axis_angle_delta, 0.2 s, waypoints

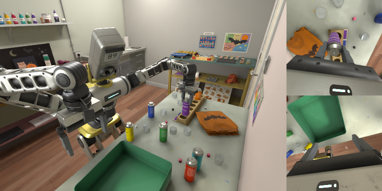R 358 -298 312, 0 0 -100, 0 -100 0, 110. L 402 344 170, 0 0 -100, -98 20 0, 44. Base. Camera 718 -447 632, -58 68 -45, 77 64 -4

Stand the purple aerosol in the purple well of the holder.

right position: 0.0 0.0 0.0
left position: -1.4 1.1 -0.9; rotation: 0.41 0.91 0.00 0.4; gripper: 2.8
